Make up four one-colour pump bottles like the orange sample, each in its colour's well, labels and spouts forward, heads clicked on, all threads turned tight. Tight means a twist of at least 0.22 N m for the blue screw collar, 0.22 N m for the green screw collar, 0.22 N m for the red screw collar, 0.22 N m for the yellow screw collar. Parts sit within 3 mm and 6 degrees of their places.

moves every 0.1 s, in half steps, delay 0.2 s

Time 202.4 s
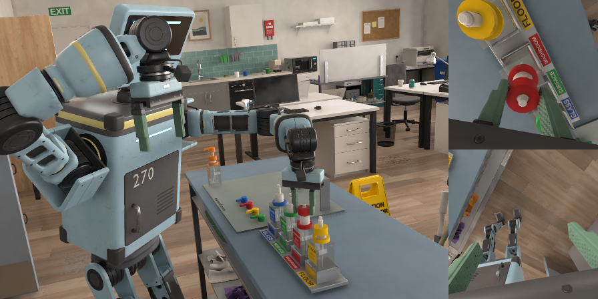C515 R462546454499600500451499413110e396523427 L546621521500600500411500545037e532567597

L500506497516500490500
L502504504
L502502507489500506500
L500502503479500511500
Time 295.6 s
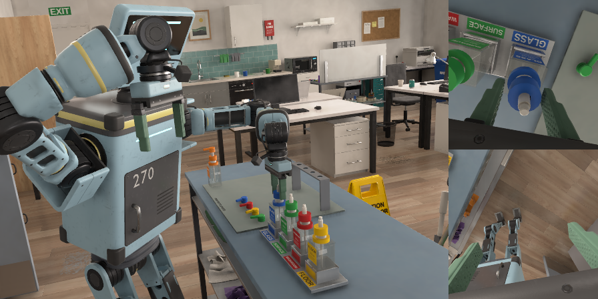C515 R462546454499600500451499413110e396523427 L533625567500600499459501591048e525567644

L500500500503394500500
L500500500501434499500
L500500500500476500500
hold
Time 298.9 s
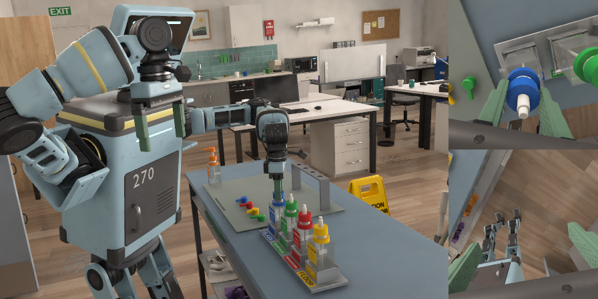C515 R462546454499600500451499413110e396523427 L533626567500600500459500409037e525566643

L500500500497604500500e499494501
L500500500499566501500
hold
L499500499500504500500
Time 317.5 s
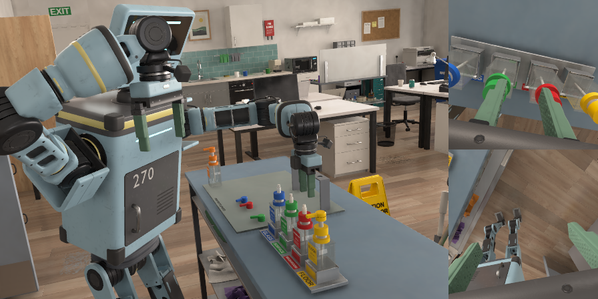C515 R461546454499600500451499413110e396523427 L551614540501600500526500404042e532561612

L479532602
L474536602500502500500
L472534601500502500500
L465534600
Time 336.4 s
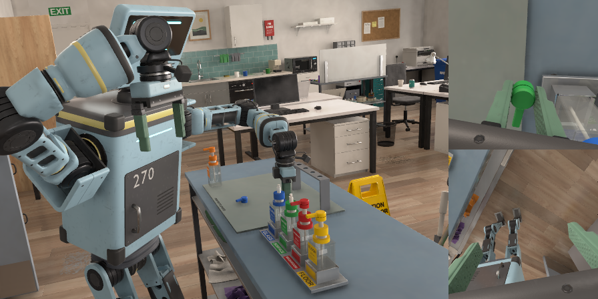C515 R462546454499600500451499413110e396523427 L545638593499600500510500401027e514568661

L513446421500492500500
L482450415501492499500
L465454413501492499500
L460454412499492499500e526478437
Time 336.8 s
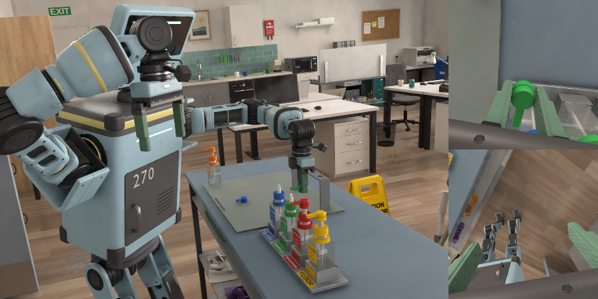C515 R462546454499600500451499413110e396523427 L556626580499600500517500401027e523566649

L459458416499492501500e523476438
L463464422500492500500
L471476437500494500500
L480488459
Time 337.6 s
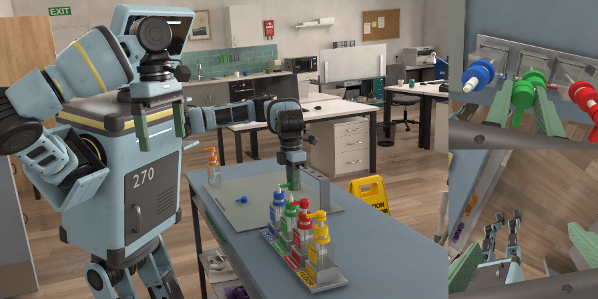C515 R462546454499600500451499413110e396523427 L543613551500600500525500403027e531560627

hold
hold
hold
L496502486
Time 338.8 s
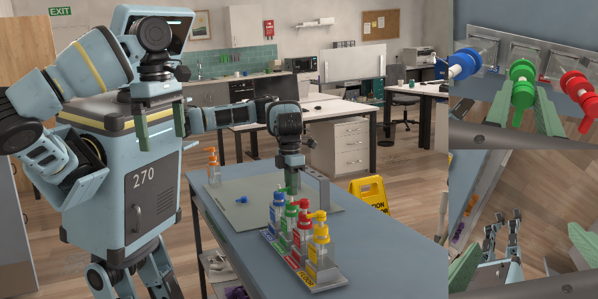C515 R462546454499600500451499413110e396523427 L540614544499600500525500403027e532561621

hold
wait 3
L499506499
L497512500
L499516501
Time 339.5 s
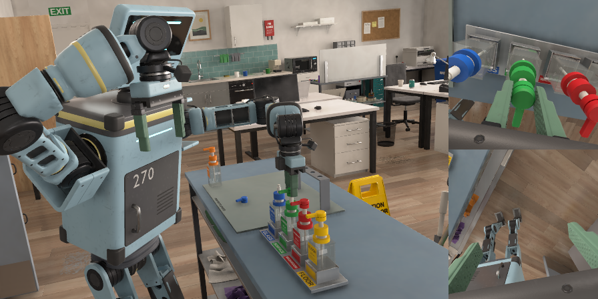C515 R462546454499600500451499413110e396523427 L541615544499600500525500403027e532561621

L500518500
L500520500
hold
L500510500
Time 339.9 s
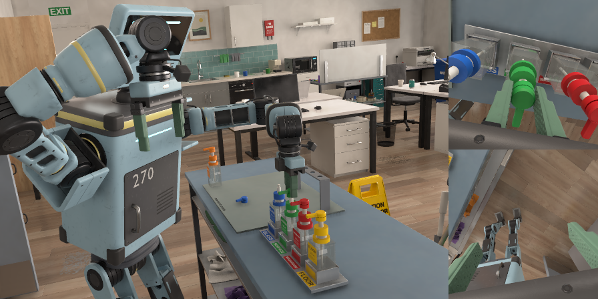C515 R461546454499600500451499413110e396523427 L540616544500600499525499403027e532562621

L500504500
L500502500
hold
hold
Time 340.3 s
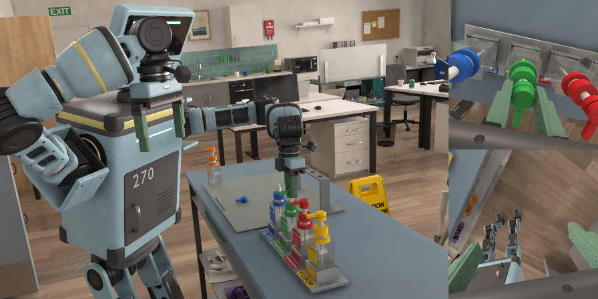C515 R462546454499600500451499413110e396523427 L540616544500600499525500403027e532562621

hold
hold
L500502500500500500515
hold
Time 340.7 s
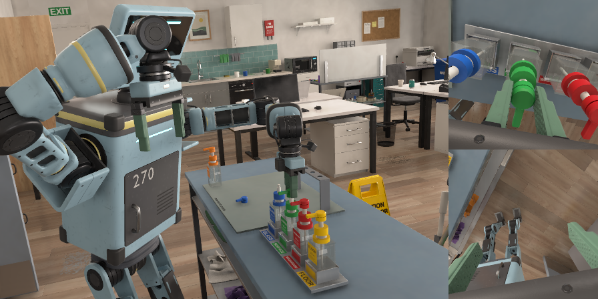C515 R461546454499600500451499413110e396523427 L540616544500600499525500403027e532562621

hold
hold
L500498500
L500486500
L500472503
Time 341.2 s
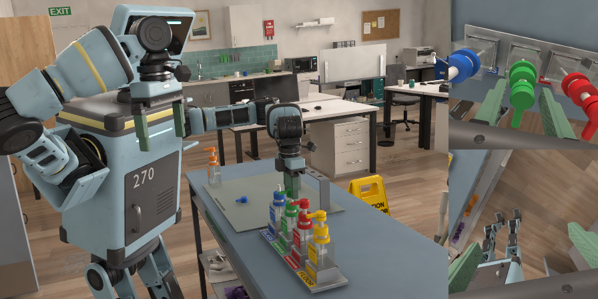C515 R462546454499600500451499413110e396523427 L540616544500600499525500403042e532562621

L500458518
L500452540500496500500
L502476571500494500500e484486566
L505506595500492500500e476500588
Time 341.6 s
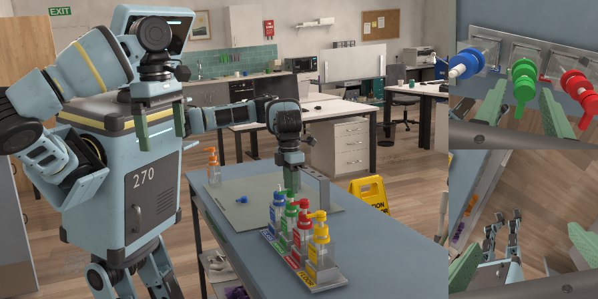C515 R462546454499600500451499413110e396523427 L540611546500600499525499403042e531560623

L504528602501490501500e469514595
L504536602501490501500e463518590
L502540600500492500500
L499540601500492500500
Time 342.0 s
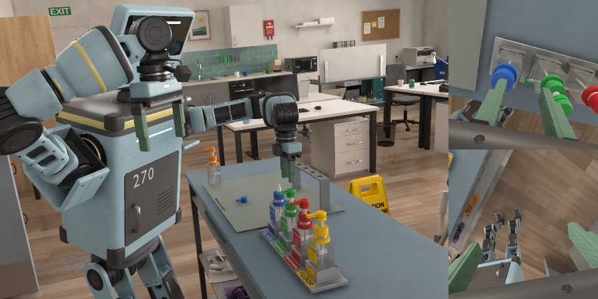C515 R462546454499600500451499413110e396523427 L541610564500600499531499405042e526559640

L495542600501490501500
L489542597501490501500
L482542596500492500500
L475542595500492500500
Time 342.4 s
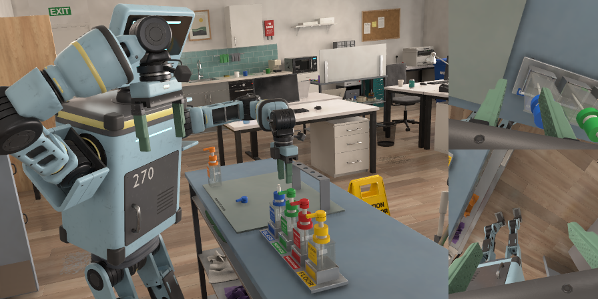C515 R462546454499600500451499413110e396523427 L541619586500600500538500407042e516563659

L466542590500490500500
L459544589500490500500
L451542585500492500500
L446542583500490500500
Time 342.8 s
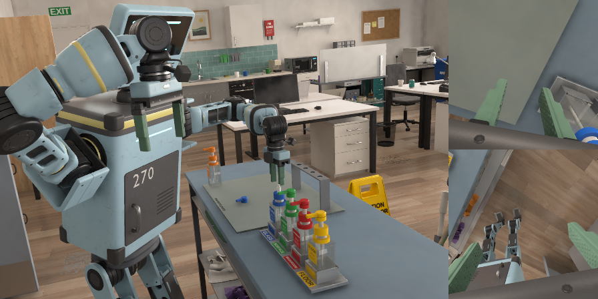C515 R462546454499600500451499413110e396523427 L536628607500600499544499410042e500566675

L443540580501490501500e408498544
L440540577501492501500
L438542576500492500500
L440540577500490500500
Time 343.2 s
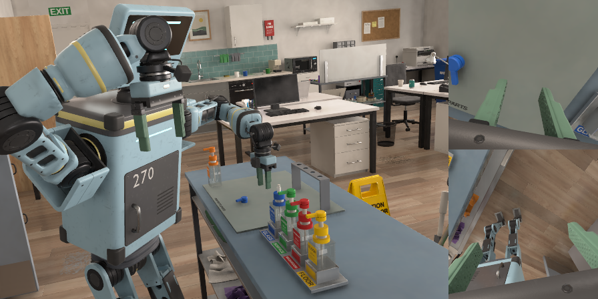C515 R462546454499600500451499413110e396523427 L524638626500600500550500414042e480565687

L443540570500490500500e420484515
L451538561500492500500e428490512
L467530543
L479522527501498501500
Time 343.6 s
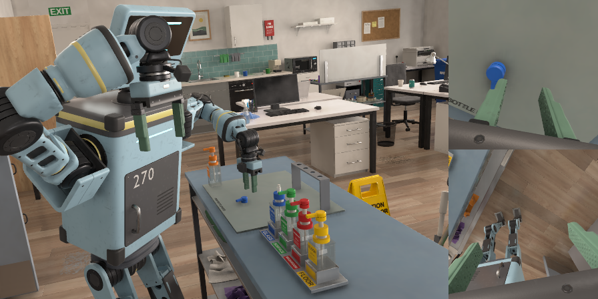C515 R461546454499600500451499413110e396523427 L511647642500600500556500417042e461561692

L491510510
hold
L500500500
hold
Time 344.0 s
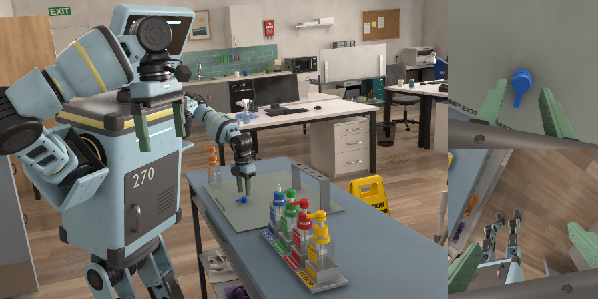C515 R462546454499600500451499413110e396523427 L506652649500600500558500418042e454560692

hold
L500508500500498500500
L499518501
L499530501500496500500
L499538501
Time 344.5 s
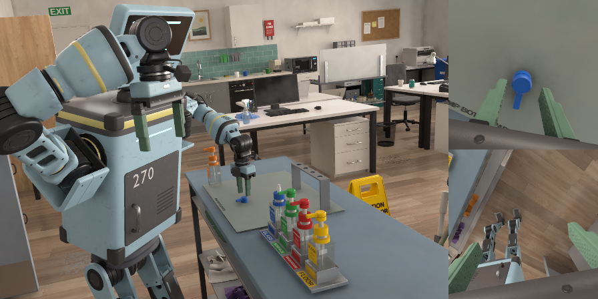C515 R462546454499600500451499413110e396523427 L506653649500600500558500419042e455560692

L500534503501498499500
L500522500e508510499
L500510500
hold
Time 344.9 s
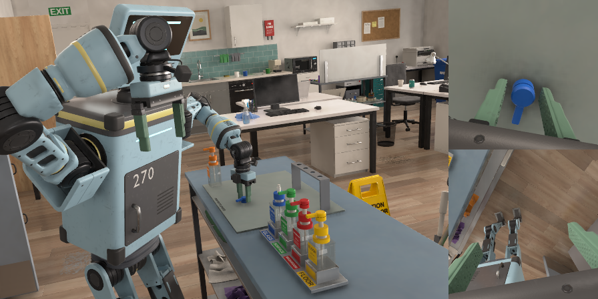C515 R462546454499600500451499413110e396523427 L506660649500600500560500420042e459561692

hold
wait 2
L500500500500500500460
L500500500500500500460
L500500500500500500460
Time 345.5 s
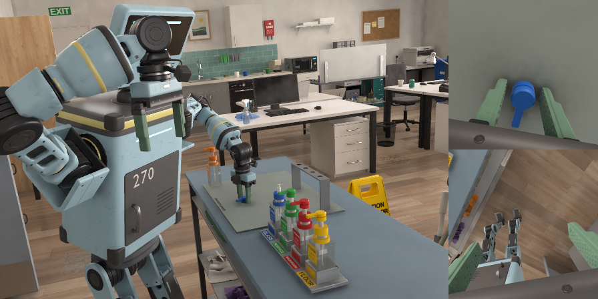C515 R462546454499600500451499413110e396523427 L506661649500600500560500420042e459562692

hold
hold
hold
L501492499
L503480497
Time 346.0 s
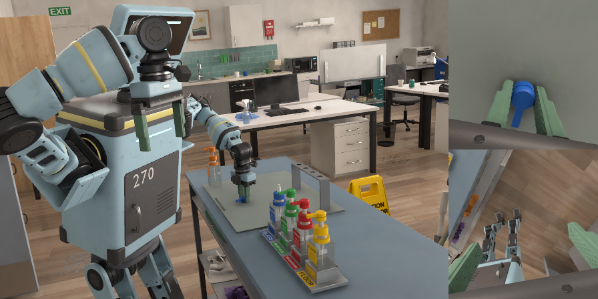C515 R462546454499600500451499413110e396523427 L506661649500600500560500420027e459562692

L510466485500502500500
L525452463500508500500
L540446442500510500500
L551446430500512500500e562518490
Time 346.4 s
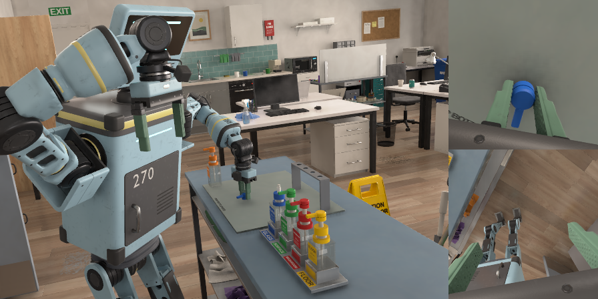C515 R461546454499600500451499413110e396523427 L507655647500600500559500419027e458561692

L556446424500512500500e576520484
L556448421500512500500e586518475
L552452420500512500500
L550450416500512500500
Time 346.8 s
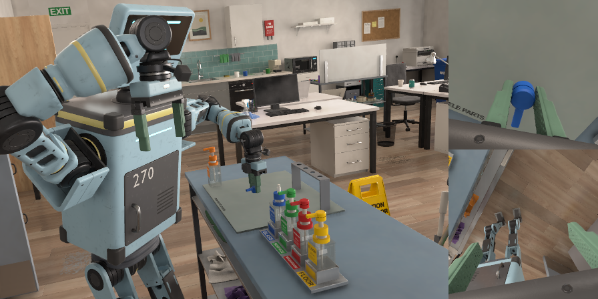C515 R462546454499600500451499413110e396523427 L519643631501600500552500414027e471564690

L544448414500514500500
L537450413500514500500
L530452409500512500500
L524450406500512500500
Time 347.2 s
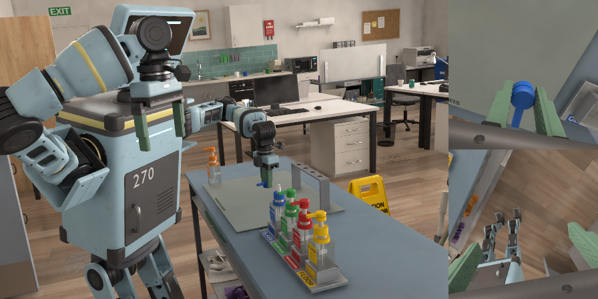C515 R462546454499600500451499413110e396523427 L529632613501600501543500410027e491566682

L520450405500512500500
L518452404500512500500e572482427
L515456407500512500500
L513460413500512500500
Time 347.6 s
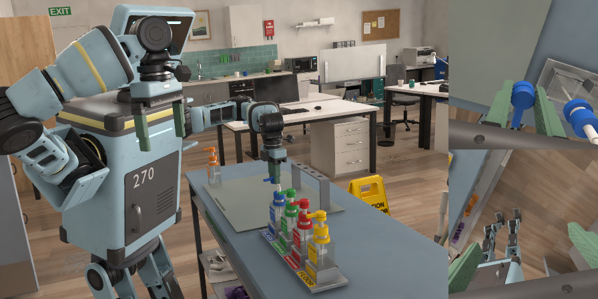C515 R462546454499600500451499413110e396523427 L534621592500600501534500406027e509565668

L508472430500508500500
L507484453497504500500
L504494474
L501500490500502500500
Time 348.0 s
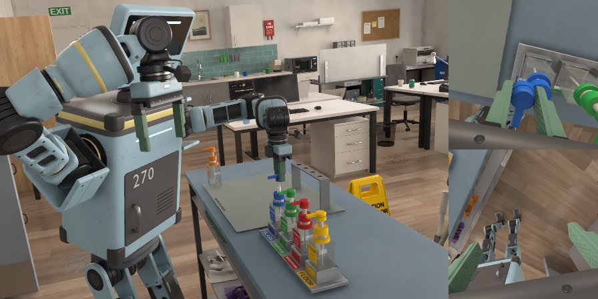C515 R462546453499600500451499413110e396523427 L536613575500600501527501404027e521561651

hold
hold
hold
hold
L494500489500498500500
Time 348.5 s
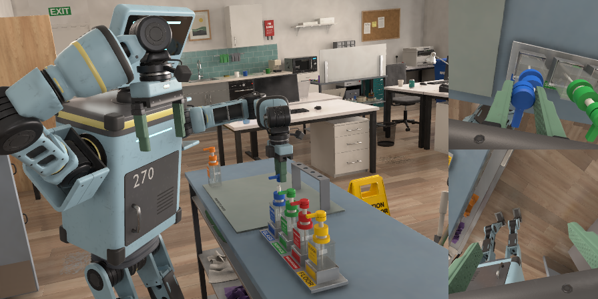C515 R462546454499600500451499413110e396523427 L536613573500600500526500404027e523561648

L489500477
L488500474
L492502479
L494504489
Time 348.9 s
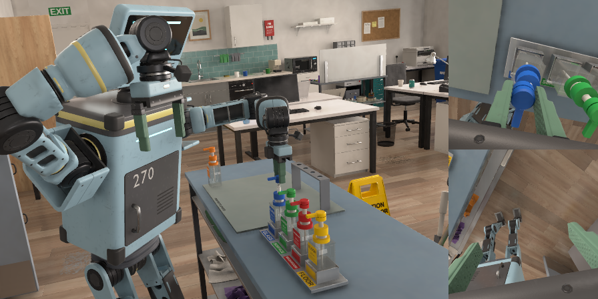C515 R462546454499600500451499413110e396523427 L535613570500600500527500404027e524561646

L497504497
L500508500
L501510501
hold
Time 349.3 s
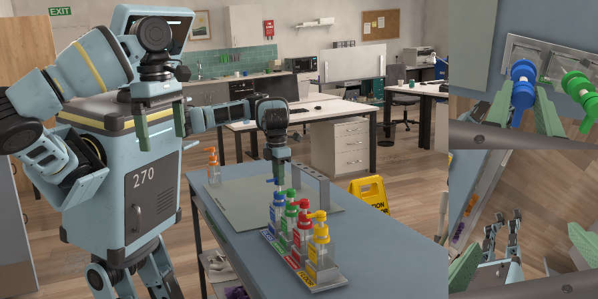C515 R462546454499600500451499413110e396523427 L534614568500600500527500404027e525561644

L500502500
hold
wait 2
L500506500
L501512499
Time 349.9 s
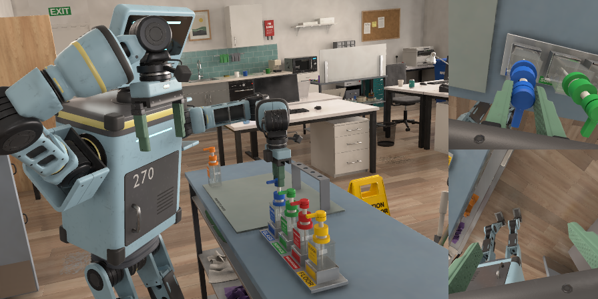C515 R462546454499600500451499413110e396523427 L534615568500600500527500404027e525561644

L500516497
L500516500
L500518500
L500516500
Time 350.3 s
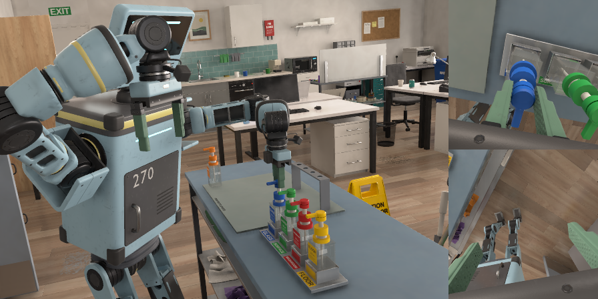C515 R461546454499600500451499413110e396523427 L534616567501600500527500404027e525562644

L500508500
L500502500
L500500500
Le499492501
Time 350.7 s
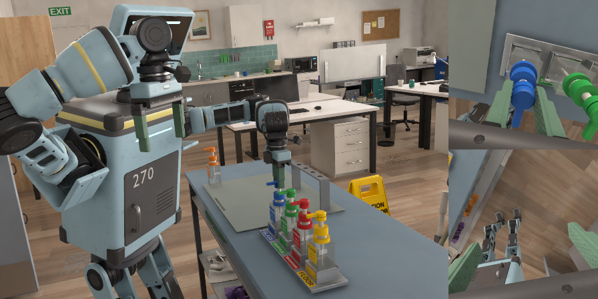C515 R462546454499600500451499413110e396523427 L534616567500600500527500404027e525562644

hold
hold
hold
hold
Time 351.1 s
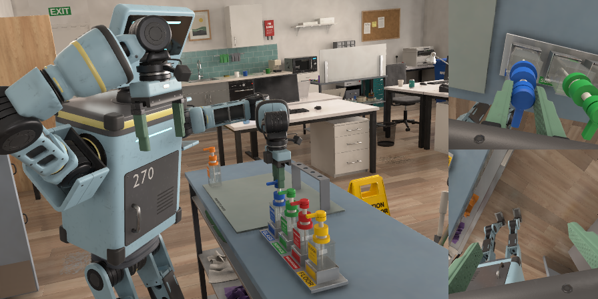C515 R461546454499600500451499413110e396523427 L534616567500600500527500404027e525561644

L500500500500500500540
L500500500500500500540
L500500500500500500538
hold
hold
